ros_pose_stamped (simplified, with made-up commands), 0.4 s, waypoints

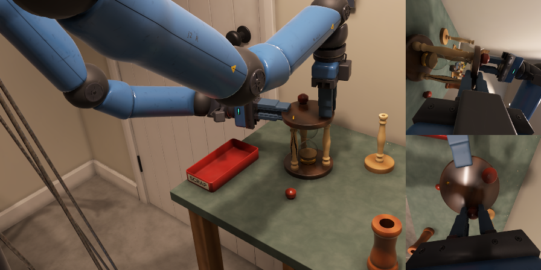R 654 -85 169, 0 0 -100, 89 46 0, 24. L 609 4 146, 45 -89 0, 0 0 100, 13. Base. Camera -96 -718 718, 46 72 -52, 79 -60 -12
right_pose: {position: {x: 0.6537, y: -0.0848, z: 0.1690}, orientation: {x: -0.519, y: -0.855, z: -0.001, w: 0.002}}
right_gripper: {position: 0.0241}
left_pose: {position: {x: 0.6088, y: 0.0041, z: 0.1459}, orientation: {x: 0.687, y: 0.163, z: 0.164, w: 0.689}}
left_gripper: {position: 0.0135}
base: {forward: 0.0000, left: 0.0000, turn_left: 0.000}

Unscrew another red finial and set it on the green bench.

right_pose: {position: {x: 0.6531, y: -0.0838, z: 0.1693}, orientation: {x: -0.102, y: -0.995, z: -0.001, w: 0.000}}
right_gripper: {position: 0.0000}
left_pose: {position: {x: 0.6089, y: 0.0042, z: 0.1456}, orientation: {x: 0.687, y: 0.164, z: 0.164, w: 0.688}}
left_gripper: {position: 0.0005}
base: {forward: 0.0001, left: 0.0001, turn_left: 0.000}
